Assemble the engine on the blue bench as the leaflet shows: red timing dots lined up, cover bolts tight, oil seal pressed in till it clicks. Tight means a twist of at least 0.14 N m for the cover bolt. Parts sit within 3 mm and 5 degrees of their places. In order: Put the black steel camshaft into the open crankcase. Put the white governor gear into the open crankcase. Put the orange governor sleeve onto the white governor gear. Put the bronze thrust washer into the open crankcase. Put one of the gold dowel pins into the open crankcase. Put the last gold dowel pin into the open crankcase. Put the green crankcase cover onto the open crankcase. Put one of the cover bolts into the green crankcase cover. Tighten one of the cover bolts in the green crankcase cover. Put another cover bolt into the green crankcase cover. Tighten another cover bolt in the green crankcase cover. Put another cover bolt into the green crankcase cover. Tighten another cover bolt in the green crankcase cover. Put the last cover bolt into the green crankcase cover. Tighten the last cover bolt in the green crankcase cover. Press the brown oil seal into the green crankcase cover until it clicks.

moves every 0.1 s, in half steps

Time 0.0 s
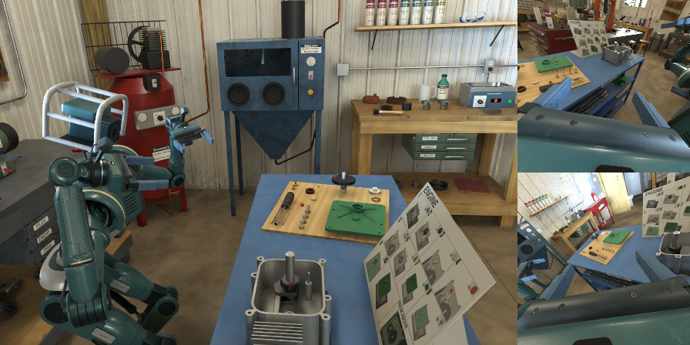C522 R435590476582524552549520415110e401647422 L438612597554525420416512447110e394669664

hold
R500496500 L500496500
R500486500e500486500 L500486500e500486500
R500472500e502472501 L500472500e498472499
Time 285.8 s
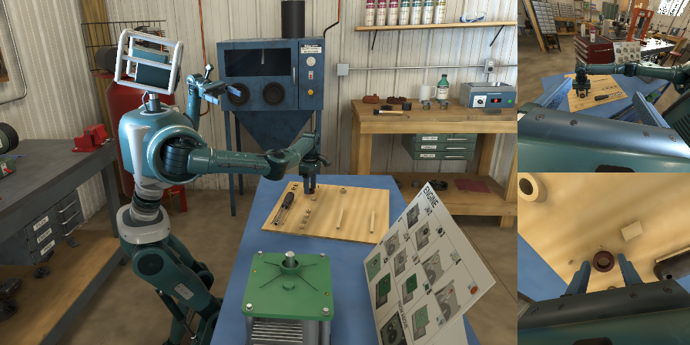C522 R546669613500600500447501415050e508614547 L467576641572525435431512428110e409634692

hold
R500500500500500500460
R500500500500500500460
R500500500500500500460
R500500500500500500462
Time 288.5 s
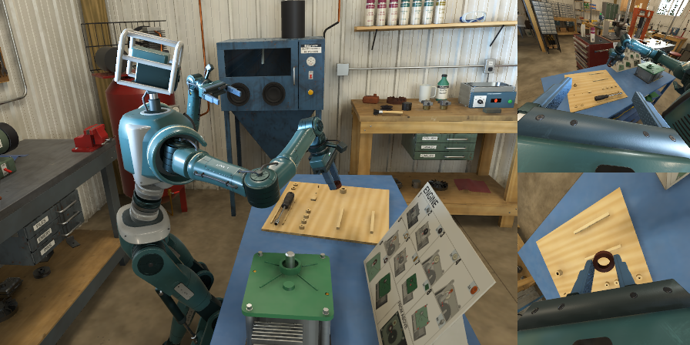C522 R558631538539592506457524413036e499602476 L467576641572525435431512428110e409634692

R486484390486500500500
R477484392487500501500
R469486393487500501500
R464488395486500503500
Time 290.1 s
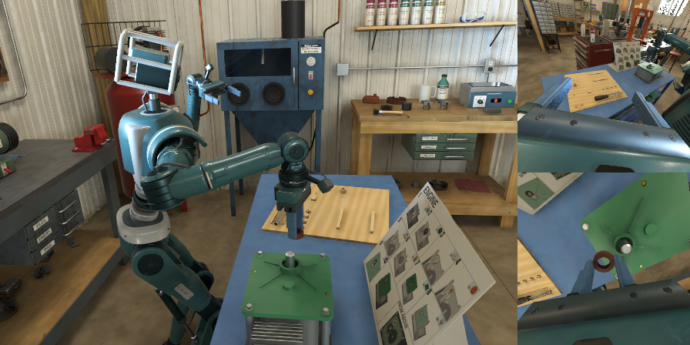C522 R518625453501600500459500409036e445588445 L467576641572525435431512428110e409634692

R467518428502500504500
R481524453
R494518477
hold
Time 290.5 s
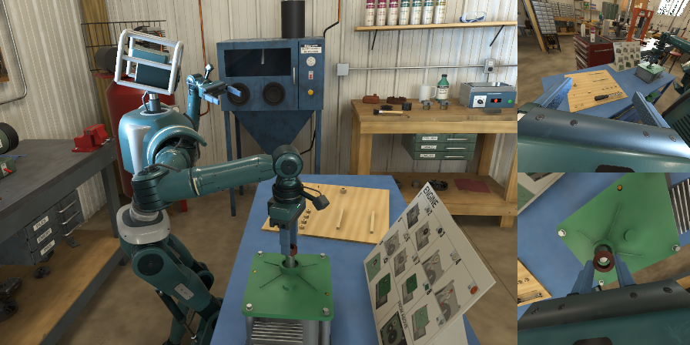C522 R514629444500600501459501409036e440587445 L467576641572525435431512428110e409634692

hold
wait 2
R502502501
R502506501499500502500
R502510501
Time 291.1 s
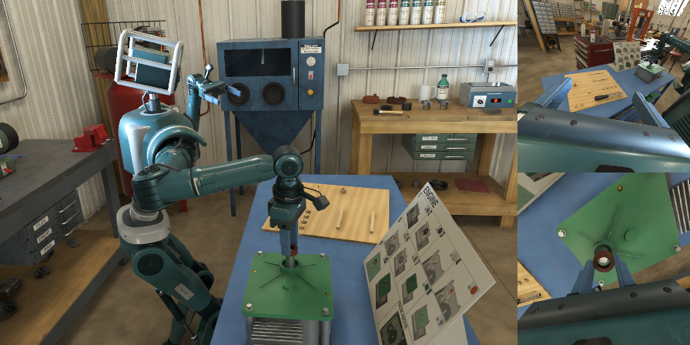C522 R514629445500600500459500409036e440587445 L467576641572525435431512428110e409634692

R502510501
R502510501502500501500
R500512500
R500512500
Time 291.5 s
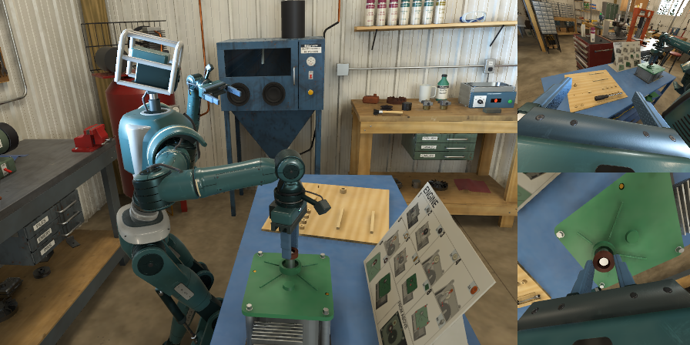C522 R515632445499600501459500409036e441587445 L467576641572525435431512428110e409634692

R500510500
R500510500
R500510500
R500510500
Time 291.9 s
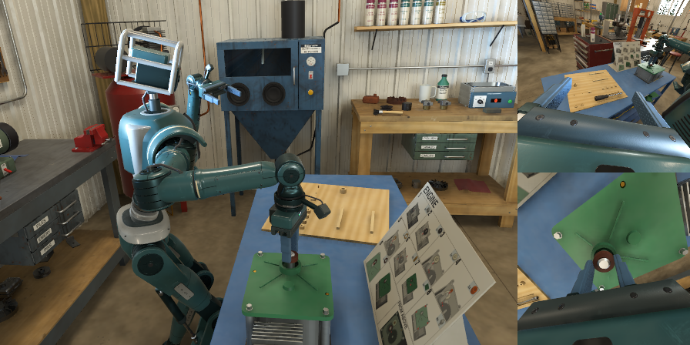C522 R515634445499600501459500409036e440587445 L467576641572525435431512428110e409634692

R500510500
R500510500
R500512500
R500512500
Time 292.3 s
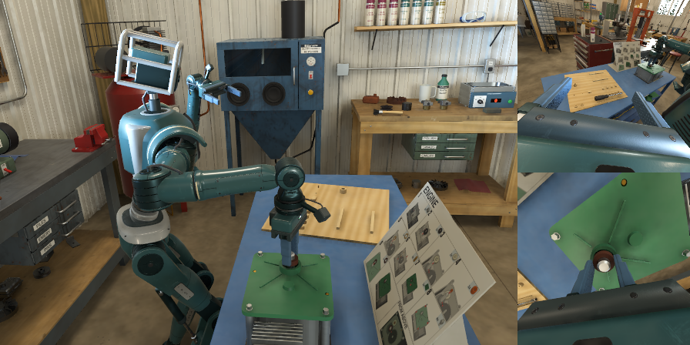C522 R514636445499600500459500409036e440587445 L467576641572525435431512428110e409634692

R500510500
R500510500
R500510500
R500508500
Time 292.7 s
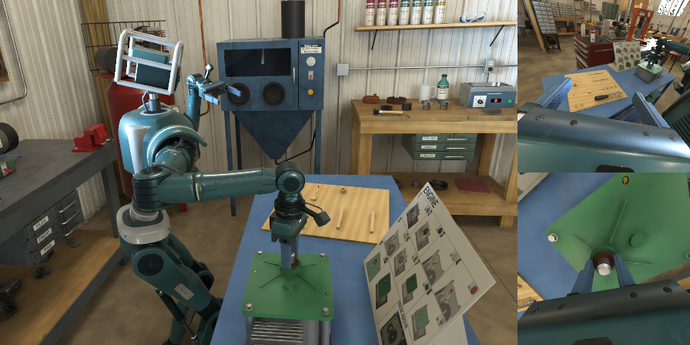C522 R514639445499600501459500409036e440587445 L467576641572525435431512428110e409634692

R500504500
hold
hold
R500502500500500500510
R500502500500500500507
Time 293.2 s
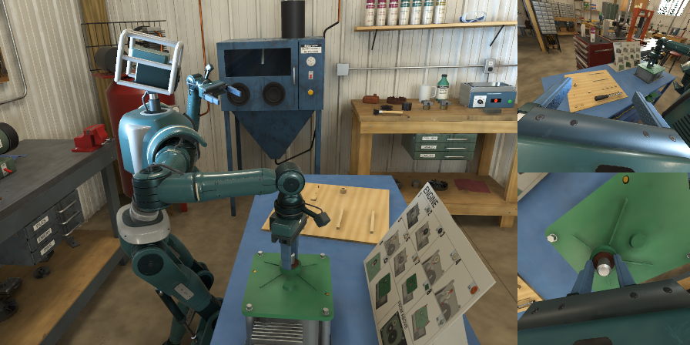C522 R514639445499600500459500409037e440587445 L467576642572525435431512428110e409634692

hold
hold
R500500500
R500492500499500497500
R502490501499500497481
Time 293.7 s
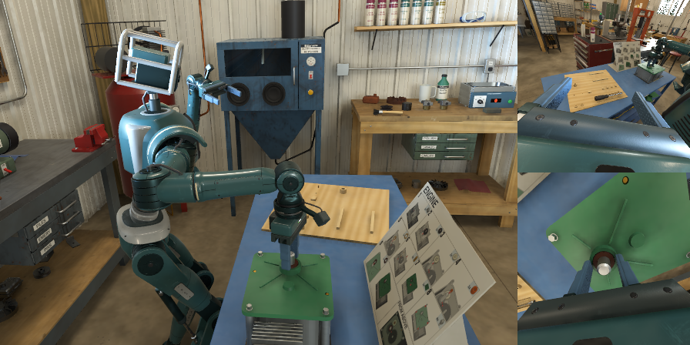C522 R514638445500600500459500409039e439587445 L467576641572525435431512428110e409634692

hold
hold
R500500500
R500502500
R500508500
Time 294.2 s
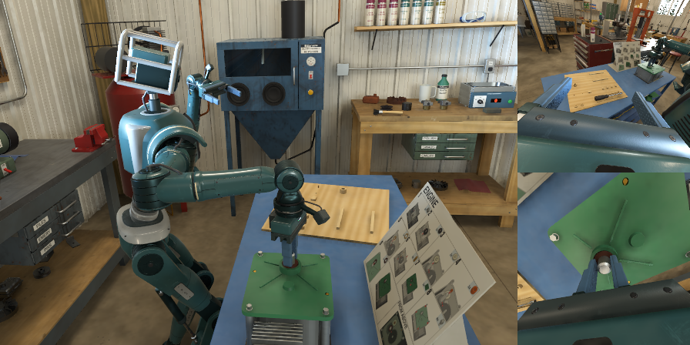C522 R515638445500600500459500409024e439587445 L467576641572525435431512428110e409634692

R500514500
R500516500
R500522500e498510499
R500528500
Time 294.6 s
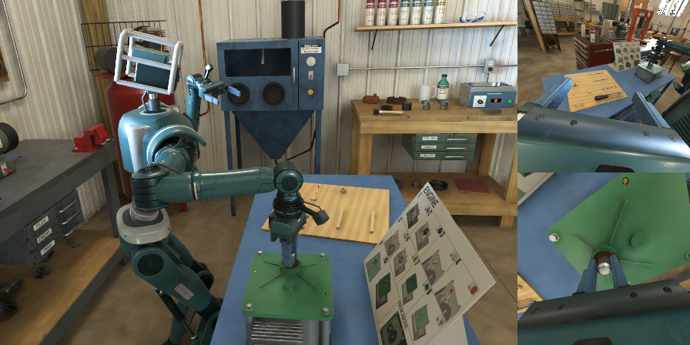C522 R515638445501600500459500409024e439588445 L466576642572524435431512428110e409634692

R500530500
hold
hold
R500508500
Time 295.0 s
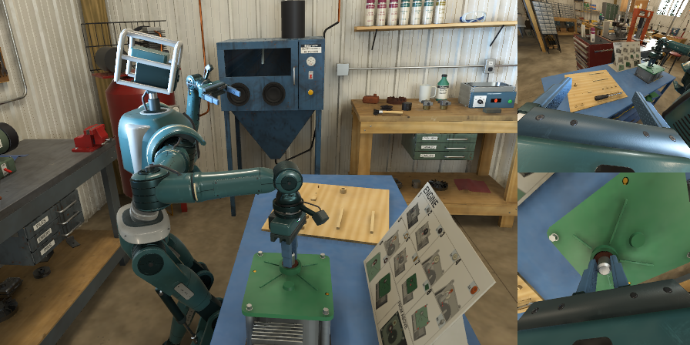C522 R515638445501600500459500409024e439588445 L466577642572524435431512428110e409634692

R500482500
R500450500
R497424501500500500505
R496418502498500496500e503482502
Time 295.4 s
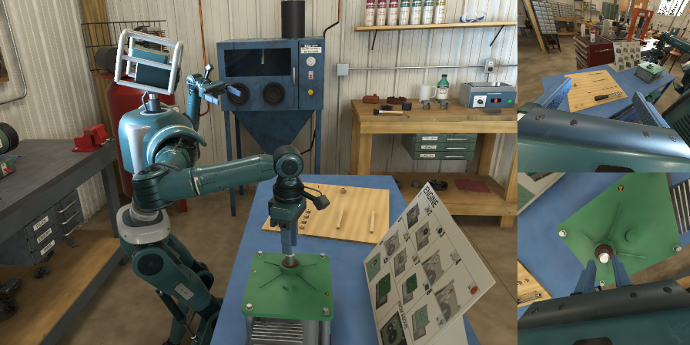C522 R514627445500600500459500409029e440587445 L467576642572525435431512428110e409634692

R494424505495500494512e492468504
R488434511490500490500e477462506
R483446517485500487516e464462507
R482458519484500484500e459476506
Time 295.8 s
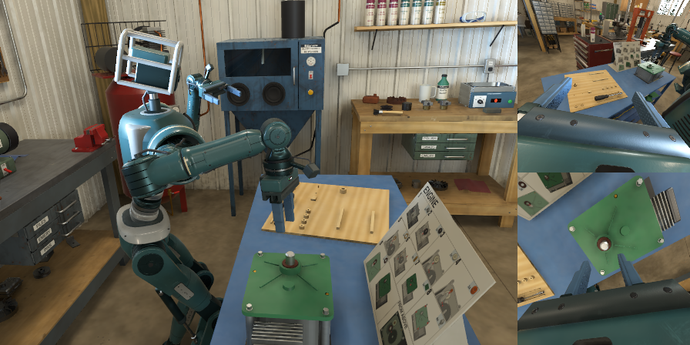C522 R512614448509599491459495409054e436580446 L467576642572525435431512428110e409634692

R483464517484500484515e462486505
R483466517484500484500
R483468517486500485507
R486474513491500489500
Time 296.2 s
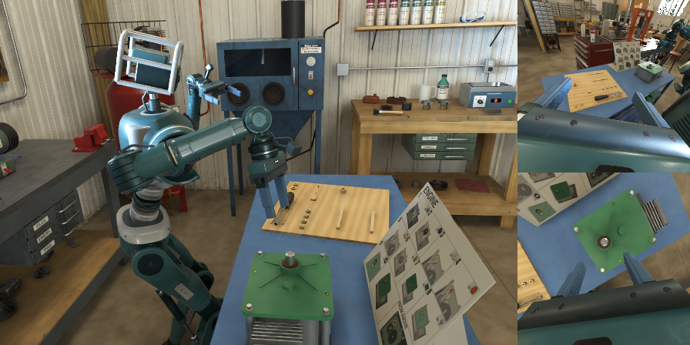C522 R508607451520596480458490410070e428578447 L467576642572525435431512428110e409634692

R492482509493500493500
hold
R499498502
hold
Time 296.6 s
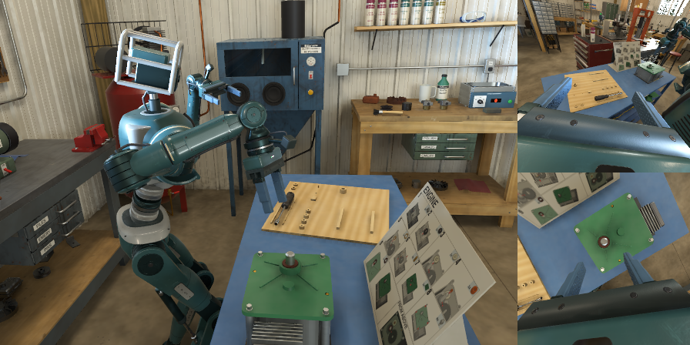C522 R507605452522595478458489410070e426577447 L467576641572525435431512428110e409634692

hold
hold
hold
hold
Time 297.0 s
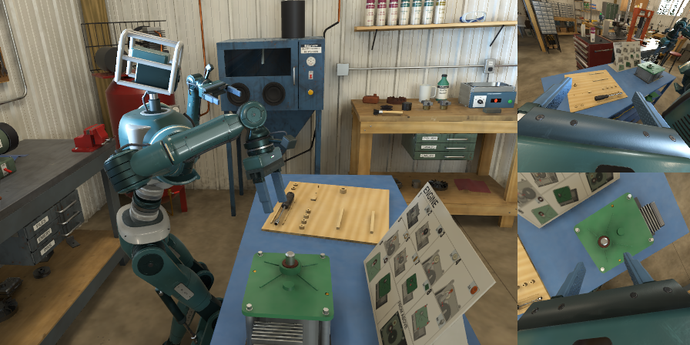C522 R507605452522595478458489410070e426577447 L467576641572525435431512428110e409634692

hold
hold
hold
hold
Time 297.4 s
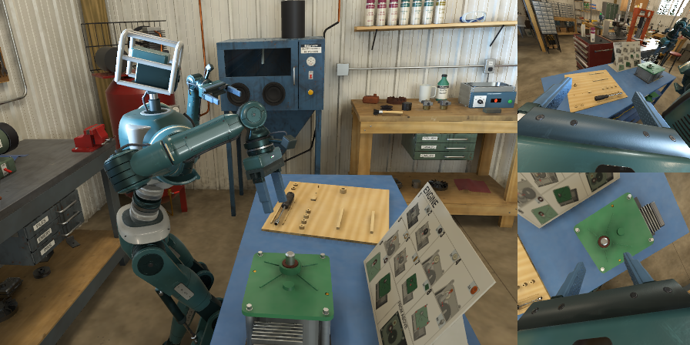C522 R507605452522595478458489410070e426577447 L467576641572525435431512428110e409634692

done
